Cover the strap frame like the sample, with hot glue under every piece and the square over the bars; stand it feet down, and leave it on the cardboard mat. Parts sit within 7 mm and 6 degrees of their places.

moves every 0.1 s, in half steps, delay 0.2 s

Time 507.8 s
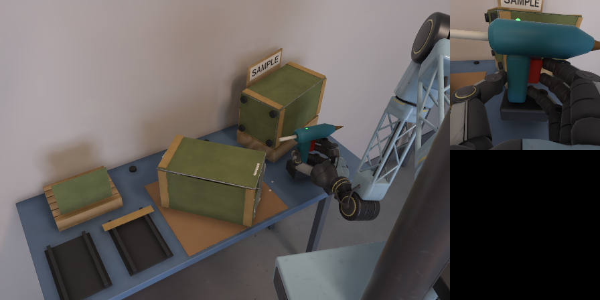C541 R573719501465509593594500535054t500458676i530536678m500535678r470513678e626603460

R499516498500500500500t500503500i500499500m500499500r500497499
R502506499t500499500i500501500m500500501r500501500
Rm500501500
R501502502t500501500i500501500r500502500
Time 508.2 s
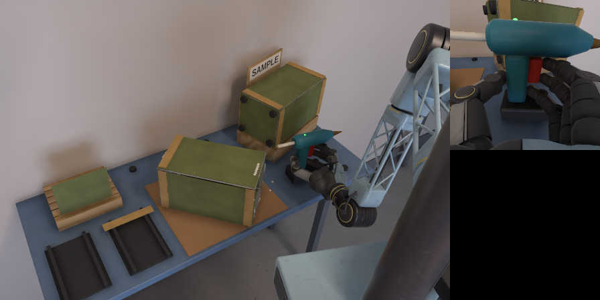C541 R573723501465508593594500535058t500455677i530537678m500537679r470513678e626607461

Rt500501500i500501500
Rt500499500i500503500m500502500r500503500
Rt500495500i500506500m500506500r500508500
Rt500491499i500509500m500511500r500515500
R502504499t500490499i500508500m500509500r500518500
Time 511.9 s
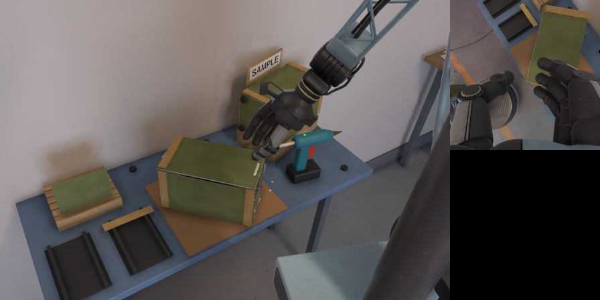C541 R523666448447585493502509600039t500468676i530530678m500530678r470529678e589517387

R388512480511472480500e463518539
R390522484512474479500e452526548
R393532487513476481500e439532554
R395538490513476481500e427538557
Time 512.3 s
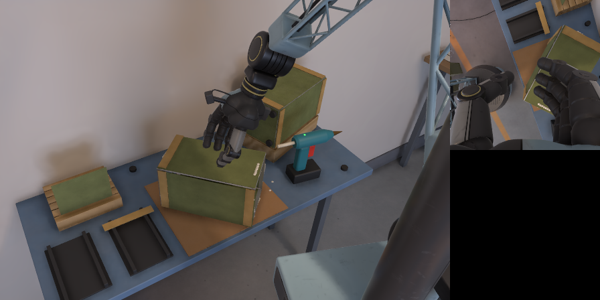C541 R495669442466594490479503598039t500468676i530530678m500530678r470529678e579521395

R396548492513478481500e415548560
R395558497514482478500e407558562
R402564501515484480500e406566560
R412568505512486483500e409568550
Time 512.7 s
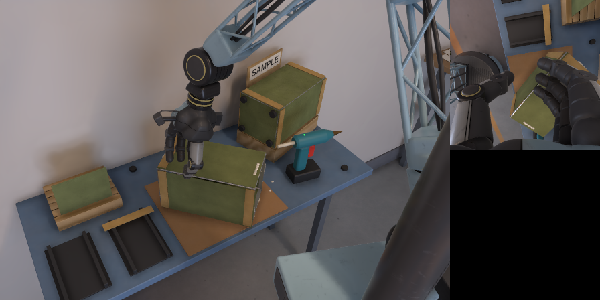C541 R473679440482598494463499593039t500468676i530530678m500530678r470529678e561531408

R422570507511488486500e402566531
R425574508511488486500e394568517
R422584511510490484500e387578512
R420598517510490484500e384592511
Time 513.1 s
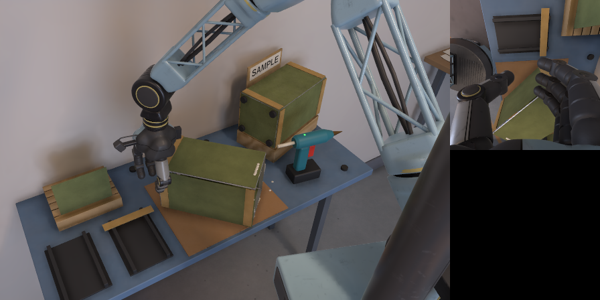C541 R454694441494600501454497589039t500468676i530530678m500530678r470529678e540546417

R423604519508492488500e394600513
R432604520505496491500e411602516
R450594520500498500500e444592526
R467582519493500508500e480576538
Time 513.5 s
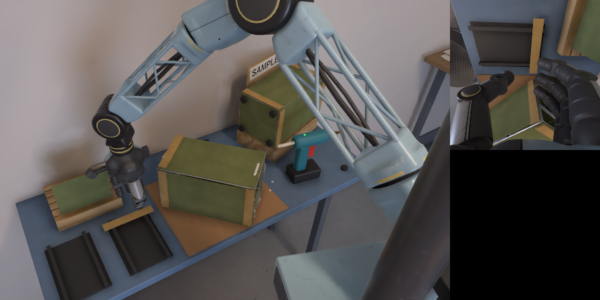C541 R439713444504600505449497586039t500468676i530530678m500530678r470529678e522562419

R485552516492500510500e500548535
R498522510494500507500e506518519
hold
hold
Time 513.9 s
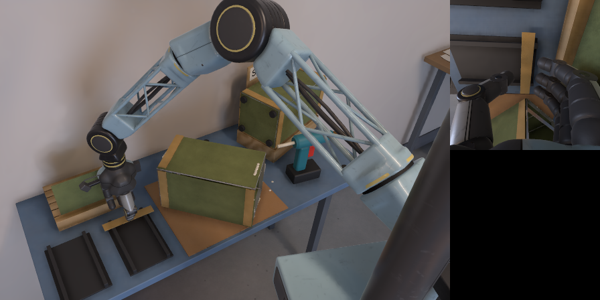C541 R432728447500600500448500586039t500468676i530530678m500530678r470529678e514580426

hold
hold
hold
hold
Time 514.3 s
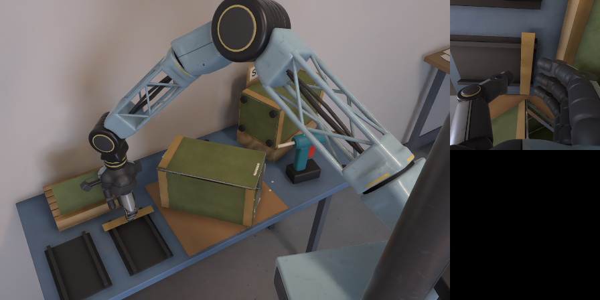C541 R432728447500600500448500586039t500468676i530530678m500530678r470529678e515580426

R503498501
hold
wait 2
R496526502t500502500i500499500m500498500r500498500
R495548502t500503499m500499500r500499500
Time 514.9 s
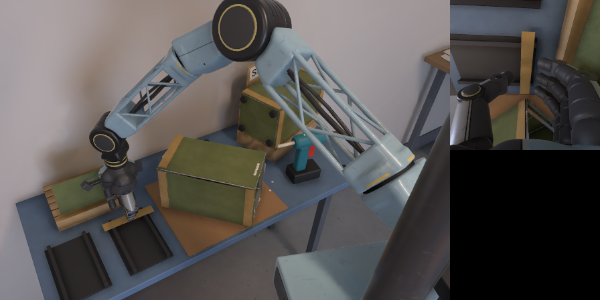C541 R432728448500600500448500586039t500468676i530530678m500530678r470529678e515579426

R496548502t500506499i500498500m500498500r500498500
R499532498t500501500i500501500m500501500r500501500
R501520497t500503500i500499500m500499500r500499500
R500516500t500501500m500499500r500499500
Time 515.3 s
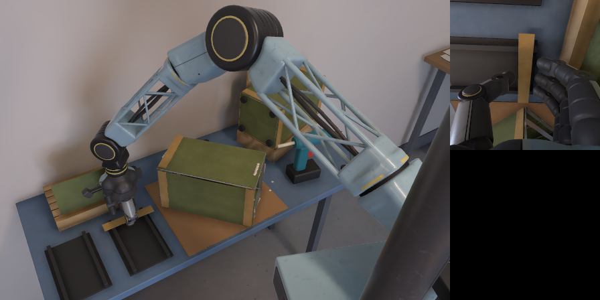C541 R432736448500600500448500586033t500472675i530528678m500528678r470528678e512586427

R498510501t500504500i500496500m500495500r500495500
R500504500t500504500i500496500
Rt500504500i500496500m500496500r500495500
Rt500504500i500496500m500496500r500495500
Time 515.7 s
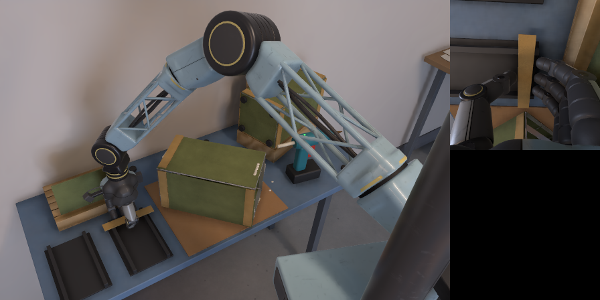C541 R432739448500600500448500586028t500474676i530526678m500525678r470525678e511587427

Rt500504500i500496500m500496500r500495500
Rt500499500i500496500m500495500r500501500
Rt500502500i500500499m500500499r500499500
Rt500505498i500499499m500499499r500498499
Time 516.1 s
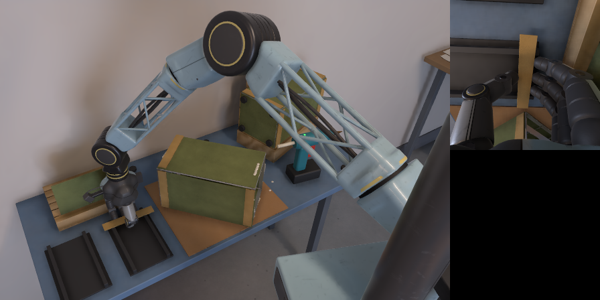C541 R432739448500600500448500586023t500476676i530523678m500522678r470522678e511587427

Rt500509497i500499499m500498499r500496499
Ri500498499
Ri500497499m500496499
Ri500496499r500496499
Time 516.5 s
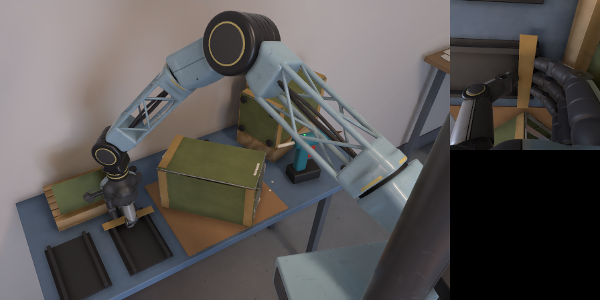C541 R432739448500600500448500586023t500477675i530523678m500523678r470522678e511587428

R499500498
hold
hold
hold
R500478500
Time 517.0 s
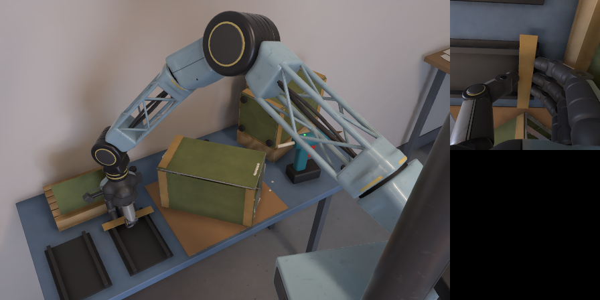C541 R431739448500600500448500586022t500477675i530523677m500523678r470522678e511587427

R502456499503500501500e513468494
R504440494520496506500e510434469
R506438484538490511500e497408431
R509428472544486511500e490398406
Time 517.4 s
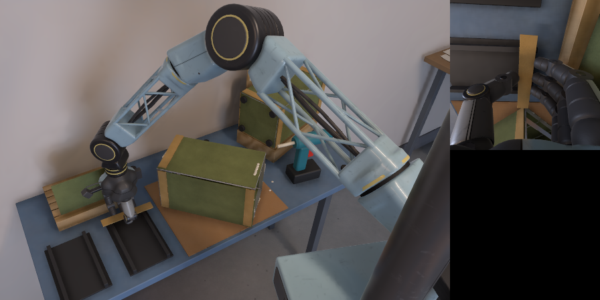C541 R432733448499600503448497586022t500477675i530523677m500523678r470522678e512584427

R520416462542484505500e499402406
R530406460539482500500e511406412
R549396458533478490500e540416447
R570388455525474478500e567420474
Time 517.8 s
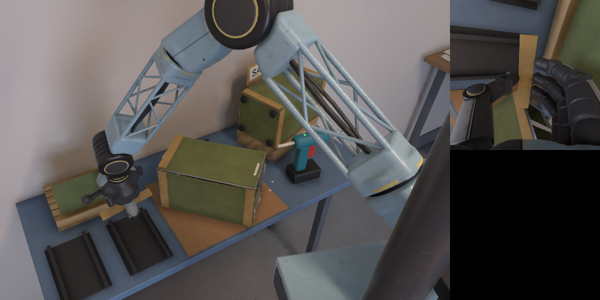C541 R435717442490594532441469574022t500477675i530523677m500523678r470522678e512564410

R599390471515472469500e583418480
R622398482503472463500e594420480
R635420498493474461500e600432492
R640444518485478463500
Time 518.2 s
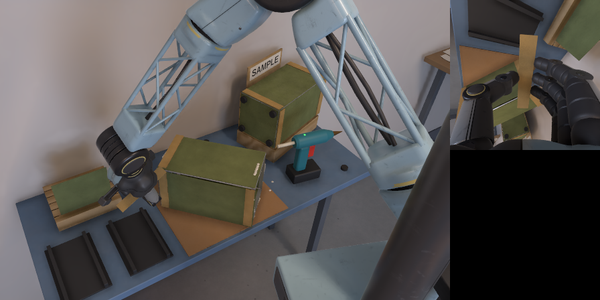C541 R455691435498589545420472553022t500477675i530523677m500523678r470522678e531540400

R634466534479480468500
R624482541478482475500
R615492547478486479500
R608502550477488484500
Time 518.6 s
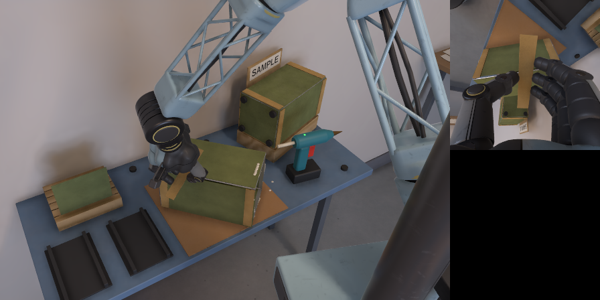C541 R481682439510592537409493542022t500477675i530523677m500523678r470522678e546532400

R598512552476488491500e557496525
R593516555478490495500e557502529
R586520555478490501500e556504532
R584528559478492510500e551504525
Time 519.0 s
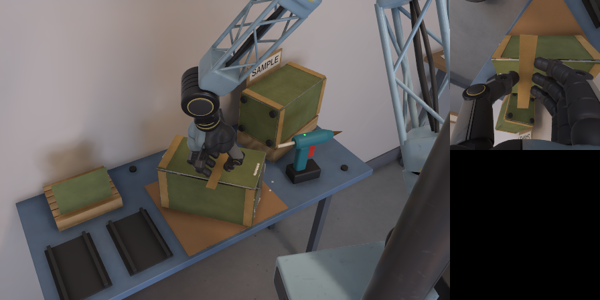C541 R503684450516596523406508532022t500477675i530523677m500523678r470522678e561529405

R576532556480494518500e547504521
R555528543485496524500e549506522
R536524532489498529500e557508525
R529524524492500530500e566512529
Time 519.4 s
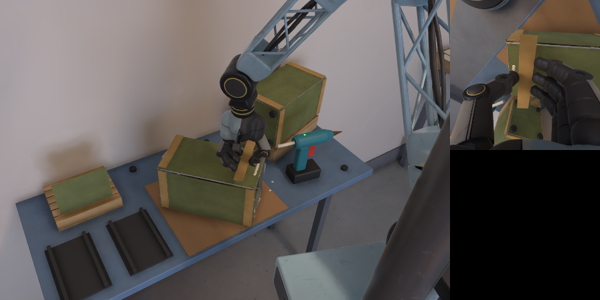C541 R520690462503600508403501525022t500477675i530523677m500523678r470522678e575531412

R518516516495500522500e550512523
Re524504509
hold
R499500498
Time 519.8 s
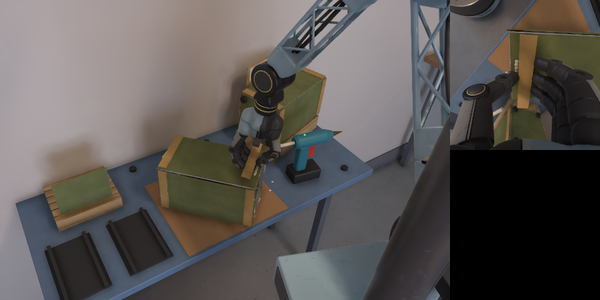C541 R524694466488599503404488526022t500477675i530523677m500523678r470522678e584533416

hold
hold
R514516496500498500500
R526532495500496500500
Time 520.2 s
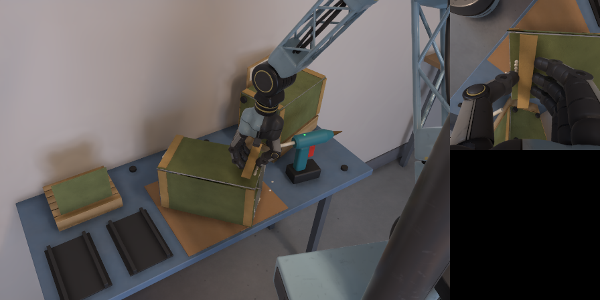C541 R524694466488599503404488526022t500477675i530523677m500523678r470522678e585533417

R521530497500496500500
R508514499t500505499i500498500m500497499
R499504498t500502500i500499500m500499500r500499500
Rt500499500i500500499m500501500r500501500
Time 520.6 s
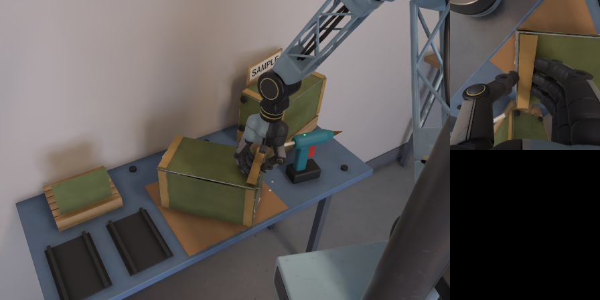C541 R528699465488599503404488523022t500477675i530523678m500523678r470522678e585535419

Ri500501500
Rm500501500r500501500
Rt500499500i500502500m500501500r500501500
Rt500497500i500503500m500503500r500503500
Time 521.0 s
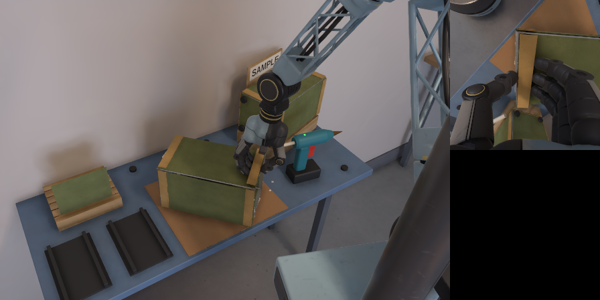C541 R528699465488599503404488523025t500476676i530524677m500524678r470523678e585535419

Rt500493500i500505500m500505500r500505500
Rt500494500m500504500
Rt500496500i500502500
hold
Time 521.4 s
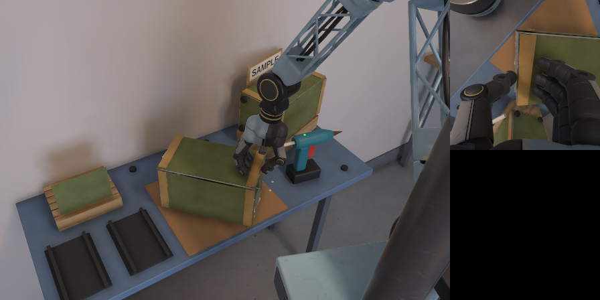C541 R528699465488599503404488523032t500472676i530528678m500527678r470527678e585535419

Ri500499500
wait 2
R500480500t500499500i500501501m500501500r500501500
R500456500
R500436500i500501500
R502436499
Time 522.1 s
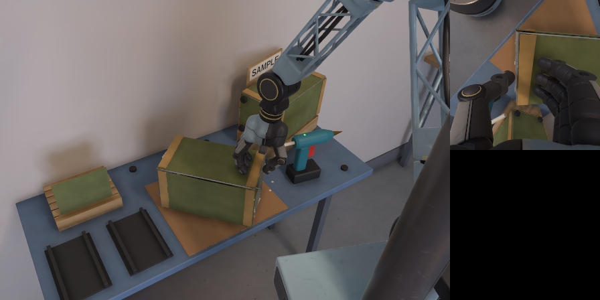C541 R528698465488599503404488523036t500469676i530529678m500529678r470528678e586534418

R500458500
hold
hold
hold
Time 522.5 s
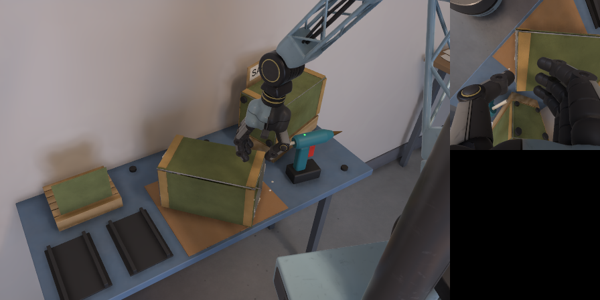C541 R528685465488599503404488523038t500469676i530530678m500529678r470529679e589528410

Rt500498500i500502500m500502500r500502500
Rt500494500i500505500m500505500r500506500
Rt500491500i500508500m500509500r500509500
Rt500489500i500511500m500511500r500511500
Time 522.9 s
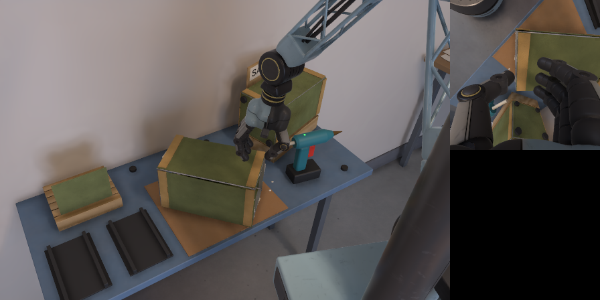C541 R528686465488599503404488523038t500468676i530530678m500530678r470529679e590528411

Rt500488500i500512500m500512500r500511500
Rt500488500i500512500m500512500r500512500
Rt500487500i500512500m500512500r500512500
Rt500487500i500512500m500512500r500512500
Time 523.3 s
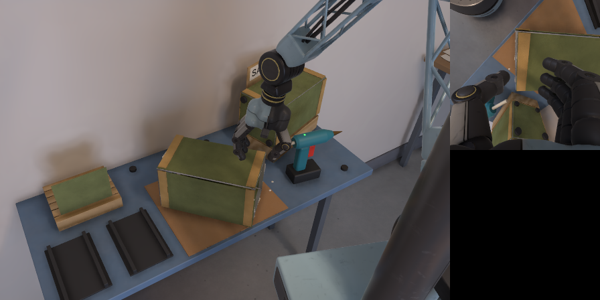C541 R528686465488599503404488523060t500458676i530541678m500541678r470541679e590529411

Rt500487500i500512500m500511500r500512500
Rt500488500i500512500m500511500r500512500
R500492500t500488500i500511500m500511500r500512500
R500452500t500488500i500511500m500512500r500511500
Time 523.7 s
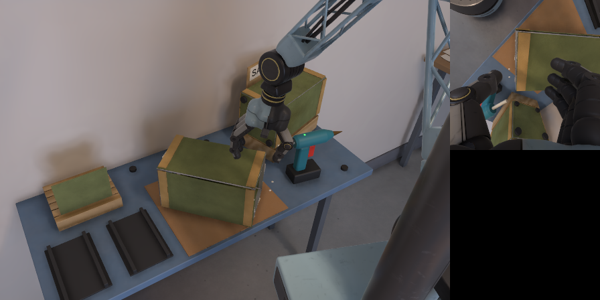C541 R528686465488599503404488523091t500442676i530557678m500556678r470557679e590529411

R500414500t500487500i500511500m500512500r500511500
R502432499t500486499i500512499m500512499r500511499
R500476500t500488499i500512499m500512499r500512499
Rt500488500i500512500m500511500r500512500
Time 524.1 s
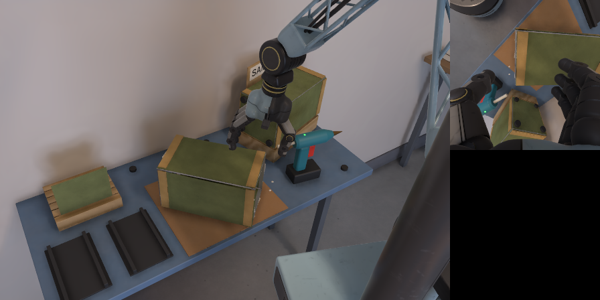C541 R528674465488599504404488523119t500428676i530570678m500571679r470570679e592523402

Rt500487500m500509501r500512500
Rt500487500i500510500m500506501r500511500
Rt500492499i500511498m500511497r500510497
Rt500490496i500512496m500513495r500510496
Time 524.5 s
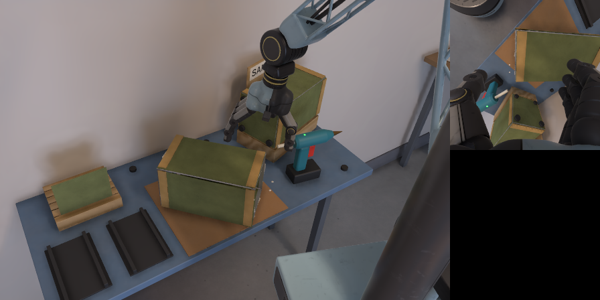C541 R528673465488599503404488523145t500415676i530583678m500583678r470584678e592524402

R500500500500502500500t500487493i500511494m500514493r500510494
R500502500498504501500t500485492i500511493m500513493r500511493
R498504501498504501500t500486491i500512492m500512492r500512492
R496504502498506501500t500488490i500512491m500512491r500512491
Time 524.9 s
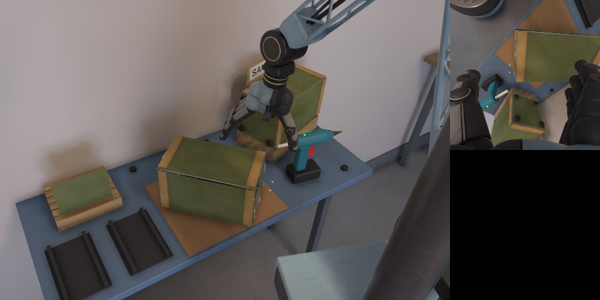C541 R528673465488599503404488524152t500403673i530596675m500596674r470597675e592524402

R496504500497508499500t500488489i500513491m500512491r500513491
R496506500497508499500t500488489i500512492m500512492r500512492e485502505
R496508502496510500500i500508495r500508495
R495508502496512500500t500495496m500504498
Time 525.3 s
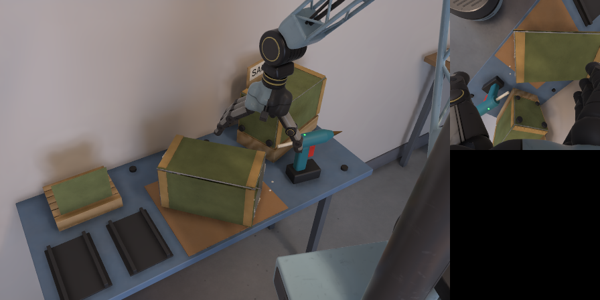C541 R527674465488599502405488528152t500389663i530610665m500611665r470611665e591524403

R495510502496512500500e481506506
R492510501495512498500e476504506
R492510501495514498500e477506508
R493512503495516498500e480506509
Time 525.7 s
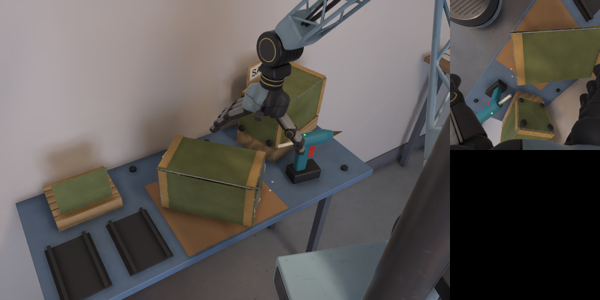C541 R526676466488599500408489537152t500381656i530618661m500619660r470618660e588525405

R491512504495518498500e478508510
R488512503495518498500e475506509
R490514502495518498500e474508510
R490514502495520498500e471508509
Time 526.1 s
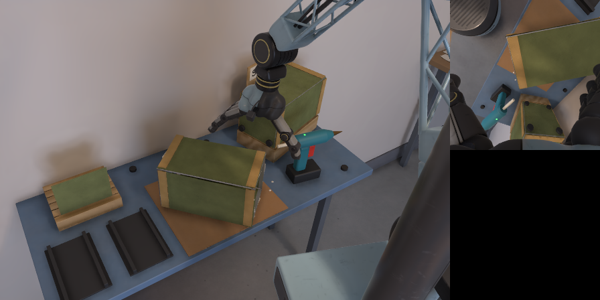C541 R524679466490599496413493549152t500380656i530618661m500619660r470618660e582527407

R488514503494522496500e468508508
R486512504494522496500e468510508
R486514504494522496500e466510507
R487514506496522495500e463510506
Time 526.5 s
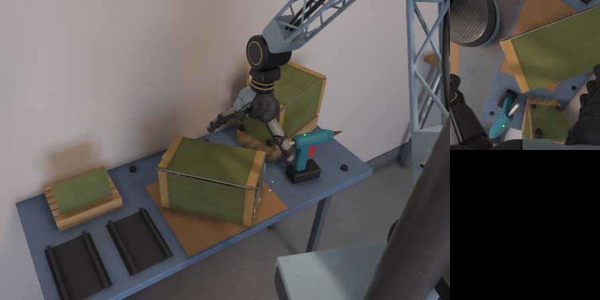C541 R521682467491599493422498563152t500380656i530618661m500619660r470618660e575529409

R486514504496522495500e463510506
R486514504496522495500e462510504
R485512505496524495500e461510502
R483512506498524495500e459510501
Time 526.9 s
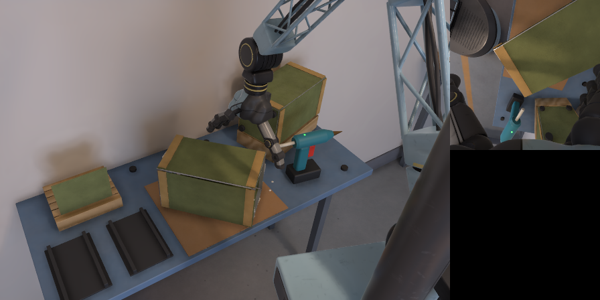C541 R519685468493599491432502573152t500380656i530618661m500619660r470618660e570531410

R483512506498524495500e458510499
R482510508498524495500e457510497
R482508508499522494500e458510495
R481508506499522494500e456510491
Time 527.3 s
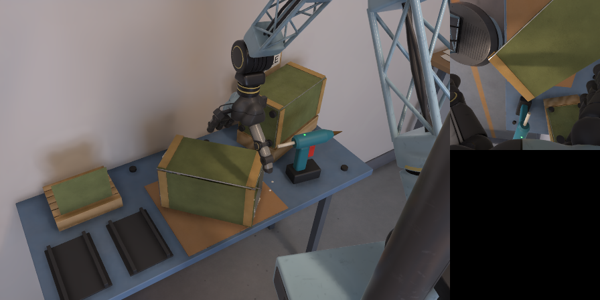C541 R515688469495599489449507586152t500380656i530618661m500619660r470618660e558534411

R481506506500524496500e456510489
R480504509500524496500e457510488
R479504507500522496500e457510488
R477502508500520496500e457510487
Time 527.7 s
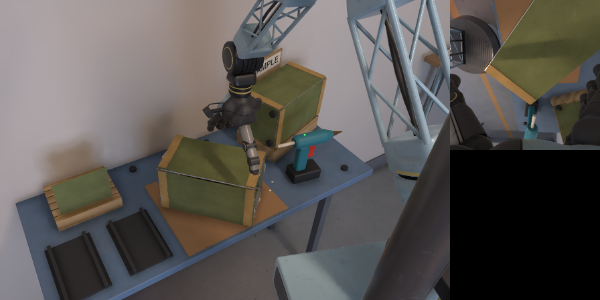C541 R510689471497599489465510593152t500380656i530618661m500619660r470618660e549536409

R477500508502520495500e458510486
R477500508503522497500e459510483
R477498508503520497500e461510482
R477496508503520497500e463510482
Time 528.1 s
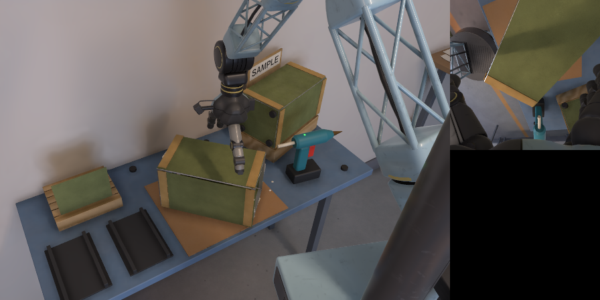C541 R506690472499599489481510598152t500380656i530618661m500619660r470618660e540538406

R477496508503518497500e463510482
R475494507505518496500e465508481
R475494507505518498500e467508480
R476494506504516498500e469508479
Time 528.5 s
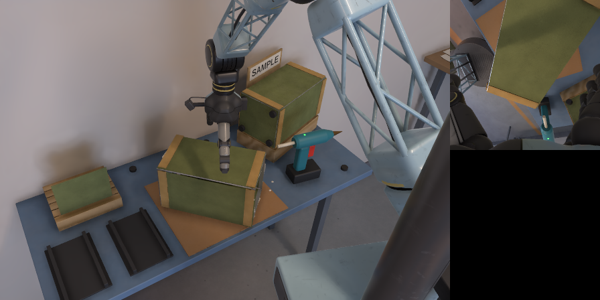C541 R501689474500600491496509600152t500380656i530618661m500619660r470618660e532540402

R476492506504514498500e469508479
R476490506504514498500e470506478
R477490504504512500500e475506478
R480492505504512500500e478506479
